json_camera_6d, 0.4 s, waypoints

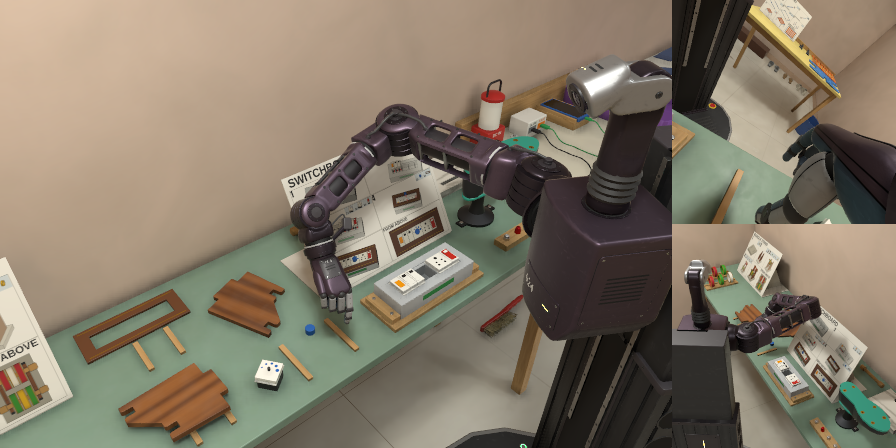R 7 169 1141, 2 80 60, 44 53 -72, 37, tips 13 5 105, 12 73 105, 5 36 62, -8 34 55, -18 33 50. Base. Camera 1713, -2 -80 -60
{"arm": {"position": [0.007, 0.169, 1.141], "rotation": [0.897, -0.279, 0.342, 0.441, 0.532, -0.723], "gripper": 0.037, "thumb": [0.013, 0.005, 0.105], "index": [0.012, 0.073, 0.105], "middle": [0.005, 0.036, 0.062], "ring": [-0.008, 0.034, 0.055], "little": [-0.018, 0.033, 0.050]}, "base": [0.000, 0.000, 0.000]}

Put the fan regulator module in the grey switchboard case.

{"arm": {"position": [-0.087, 0.218, 1.104], "rotation": [1.000, -0.021, -0.004, 0.010, 0.602, -0.799], "gripper": 0.037, "thumb": [0.013, 0.005, 0.105], "index": [0.012, 0.073, 0.105], "middle": [0.005, 0.037, 0.061], "ring": [-0.008, 0.033, 0.055], "little": [-0.018, 0.033, 0.050]}, "base": [0.000, 0.000, 0.000]}
